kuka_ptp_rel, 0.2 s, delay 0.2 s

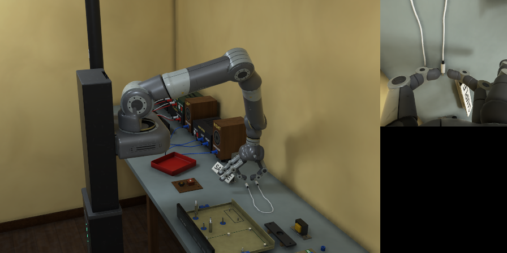R joints 15 67 34 97 -66 46 -129, 575 108 844, -8 0 -100, -97 24 8, 14, tips 0 -20 157, 30 124 157, 0 18 160, -30 125 157. Torso joints 920. Base. Camera -293 -1682 1860, 29 89 -36, 95 -31 0

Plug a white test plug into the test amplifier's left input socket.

PTP_REL {A1 -0.03, A2 0.02, A3 -0.01, A4 -0.05, A5 0.03, A6 0.02, A7 -0.04}
GRIP(14.4)
